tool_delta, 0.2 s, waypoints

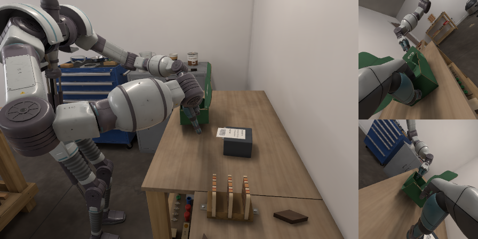R 48 436 846, 27 94 20, -5 -19 98, 68, tips 21 -3 154, 21 117 155, 8 54 93. L 30 512 1207, 28 91 -31, -3 33 94, 0, tips 19 -51 151, 25 -74 154, 9 -56 77. Base. Camera 559, -3 45 89, 100 6 0

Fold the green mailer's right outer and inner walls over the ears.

R500512506510500500501t500500500i500503499m500500500 L506499521483500504500t505488496i503518494m500500502 B500500500
